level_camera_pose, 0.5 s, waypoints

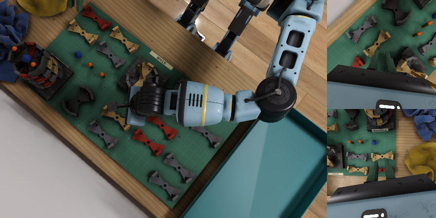R -285 919 502, -20 90 -38, -88 0 47, 18. L -127 994 178, -44 90 5, 10 0 99, 18. Base. Camera 1080, -1 98 18, 100 1 0
R429730376480590462412500547018 L468749295456590505510500599018 B500500500

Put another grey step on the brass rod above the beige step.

L461751276461590481455500589018
